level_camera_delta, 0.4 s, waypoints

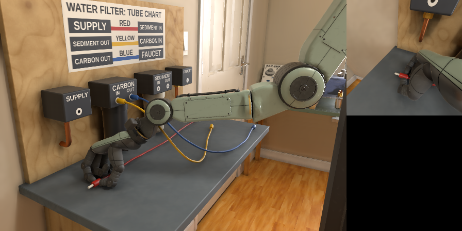R -202 393 661, -24 88 -41, -87 0 50, 6, tips 23 38 128, 24 74 130, 8 52 90, -13 48 80. Base. Camera 1251, 0 29 96, 100 0 0

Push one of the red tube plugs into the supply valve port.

R500502500500500500498t500499500i501498499m500501500r500500500 B500500500
